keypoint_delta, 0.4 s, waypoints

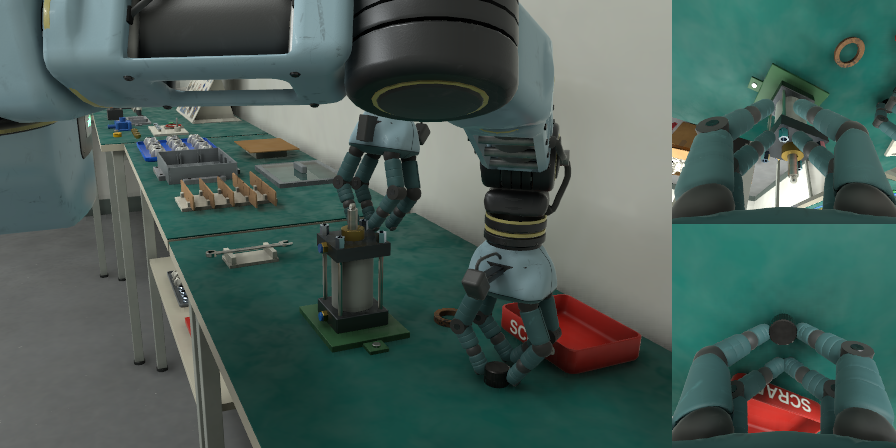R 177 342 621, 0 100 0, -78 0 62, 19, tips 18 -18 130, 19 17 130, -19 5 127, -19 -6 127. L 46 232 793, -14 97 -17, 76 0 -65, 17, tips 18 16 131, 19 -17 131, -19 -17 131, -19 16 131. Base. Camera 359, 0 29 96, 100 1 0

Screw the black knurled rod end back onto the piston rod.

R500500500488500509512500490t501517494i500474487m500486492r500514492 L492501506504500505514499481t500494500i500505500m500506500r500494500
